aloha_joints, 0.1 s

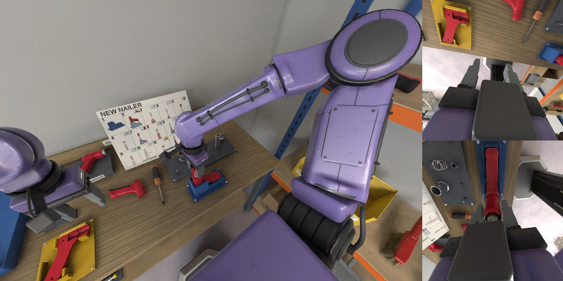R joints 158 29 30 128 -27 -65 153, 384 -161 171, 0 0 -100, -99 -11 0, 40. L joints 142 43 59 119 -25 -98 90, 399 142 252, 2 1 -100, -6 -100 -1, 56. Torso joints 704. Base. Head -34 46. Camera 116 -46 621, 57 -39 -72, -57 -82 0
[2.482, 0.756, 1.038, 2.077, -0.442, -1.716, 1.569, 0.59, 2.764, 0.507, 0.528, 2.230, -0.471, -1.127, 2.672, 0.43, 0.704, 0.000, 0.000, 0.000, -0.601, 0.803]

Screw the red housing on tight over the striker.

[2.482, 0.753, 1.039, 2.075, -0.441, -1.716, 1.570, 0.59, 2.668, 0.628, 0.631, 2.227, -0.568, -1.251, 2.254, 0.43, 0.704, 0.000, 0.000, 0.000, -0.599, 0.802]
